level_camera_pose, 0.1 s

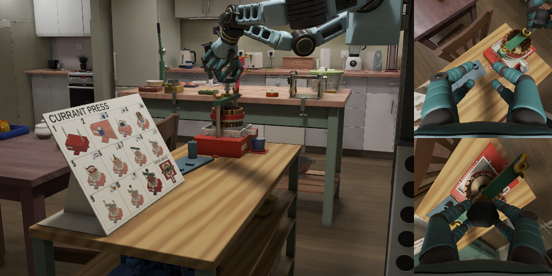R 79 145 1728, 0 100 -1, 91 0 42, 34, tips 19 -25 130, 19 25 131, -19 25 130, -19 -25 131. L 27 102 1504, -31 79 54, 87 1 49, 31, tips 18 24 131, 19 -23 131, -19 -23 131, -19 23 131. Base. Camera 424, 0 21 98, 100 0 0
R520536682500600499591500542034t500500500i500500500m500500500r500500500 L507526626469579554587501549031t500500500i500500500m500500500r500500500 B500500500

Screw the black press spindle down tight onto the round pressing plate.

R520536682500600499590500543019t500513497i501479493m501480494r501521493 L507526626469578554587501549030
